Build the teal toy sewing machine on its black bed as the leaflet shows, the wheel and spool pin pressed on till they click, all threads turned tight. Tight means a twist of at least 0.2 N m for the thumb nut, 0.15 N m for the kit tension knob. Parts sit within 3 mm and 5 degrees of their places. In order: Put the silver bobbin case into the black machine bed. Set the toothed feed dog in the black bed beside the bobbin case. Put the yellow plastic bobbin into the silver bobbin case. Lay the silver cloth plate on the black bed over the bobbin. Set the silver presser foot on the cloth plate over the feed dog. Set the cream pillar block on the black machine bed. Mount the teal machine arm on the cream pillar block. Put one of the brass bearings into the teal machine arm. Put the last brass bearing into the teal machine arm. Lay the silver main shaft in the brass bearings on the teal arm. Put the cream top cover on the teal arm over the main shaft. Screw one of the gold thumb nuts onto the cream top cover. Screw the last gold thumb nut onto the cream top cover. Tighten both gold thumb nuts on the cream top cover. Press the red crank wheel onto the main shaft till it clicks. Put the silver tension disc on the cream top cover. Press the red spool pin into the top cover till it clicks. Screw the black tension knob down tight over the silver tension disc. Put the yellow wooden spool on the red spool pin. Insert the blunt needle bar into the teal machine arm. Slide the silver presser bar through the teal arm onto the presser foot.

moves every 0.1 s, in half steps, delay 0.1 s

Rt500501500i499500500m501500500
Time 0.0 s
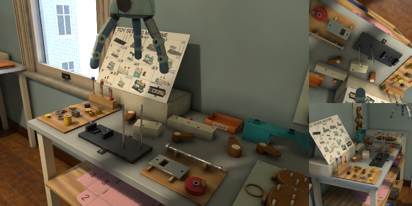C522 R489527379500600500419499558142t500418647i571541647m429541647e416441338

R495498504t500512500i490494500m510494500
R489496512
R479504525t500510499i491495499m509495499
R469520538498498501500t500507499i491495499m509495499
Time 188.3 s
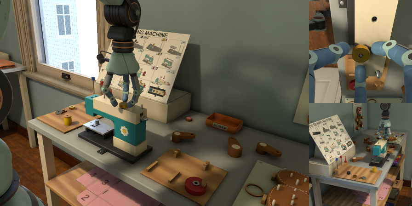C522 R479566417500600501580499560035t500475647i523513647m478513646e447444361

R500500500500390500500
R500500500499390498500
R500500500499390498500
R500500500500390500500
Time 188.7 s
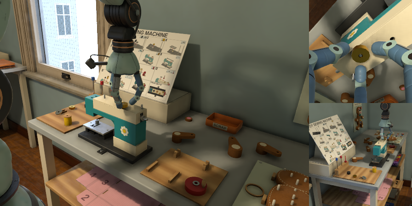C522 R479566417500600501509499600035t500475647i523513647m478513646e447444361

R500500500500390500500
R500500500499390498500
R500500500500388497500
R500500500502390499500
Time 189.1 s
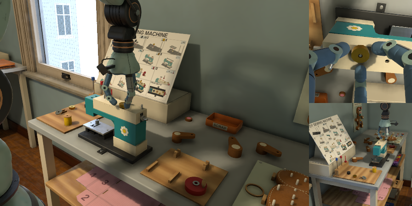C522 R479566417500600501433499574035t500475647i523513647m478513646e447444361

R500500500500390500500
R500502500499388498500
R500504500499390498500
R500504500499390498500
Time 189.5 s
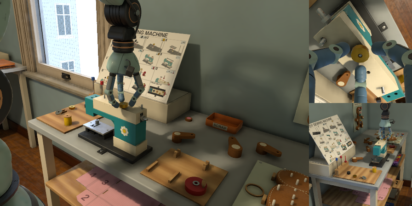C522 R479566417500600501400500501035t500475647i523513647m478513646e447444361

R500504500500390500500
R500506500500396500500
R500504500502436499500
R500500500502476499500
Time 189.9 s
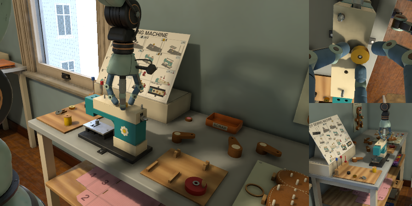C522 R479567417499600500427500432035t500475647i523513647m478513646e447445362

hold
R500500500
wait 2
R500502500
hold
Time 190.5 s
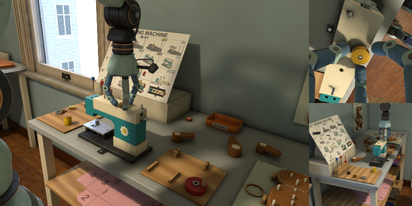C522 R479567417500600501430501429035t500475647i523513647m478513646e447445362

hold
hold
Rt500505500i495498500m503498501
hold
Rt500505500i495497500m504498500
